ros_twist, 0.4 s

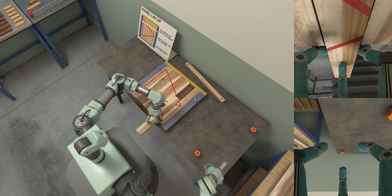R 481 -420 988, 68 0 -74, 37 86 34, 67, tips 0 -42 147, 36 21 147, -36 21 147. L 411 96 893, -36 -6 -93, 48 -87 -13, 49, tips 0 38 147, 31 -21 146, -19 -12 144. Base. Camera 134 -320 2163, 26 40 -88, 75 -65 -8

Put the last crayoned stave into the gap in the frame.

right_twist: {linear: {x: 0.000, y: 0.000, z: 0.000}, angular: {x: 0.00, y: 0.00, z: 0.00}}
right_gripper: {position: 0.068}
right_thumb: {thumb_x: 0.000, thumb_y: 0.000, thumb_z: 0.000}
right_index: {index_x: 0.000, index_y: 0.000, index_z: 0.000}
right_middle: {middle_x: 0.000, middle_y: 0.000, middle_z: 0.000}
left_twist: {linear: {x: 0.001, y: 0.000, z: 0.003}, angular: {x: -0.01, y: -0.04, z: -0.01}}
left_gripper: {position: 0.060}
left_thumb: {thumb_x: -0.001, thumb_y: 0.032, thumb_z: 0.003}
left_index: {index_x: 0.032, index_y: -0.022, index_z: 0.004}
left_middle: {middle_x: -0.019, middle_y: -0.011, middle_z: 0.002}
cmd_vel: {linear: {x: 0.000, y: 0.000}, angular: {z: 0.000}}
